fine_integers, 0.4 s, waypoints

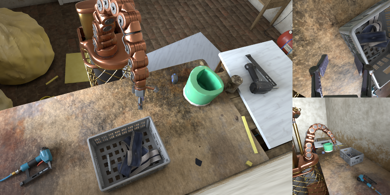R 568 91 222, 30 -5 -95, 86 -43 29, 66. Camera 1072 -103 1236, -46 20 -87, 34 94 4
56769,9120,22238,24692,15526,3484,6559

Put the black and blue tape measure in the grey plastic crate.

52449,20531,19907,20291,20629,2788,6559
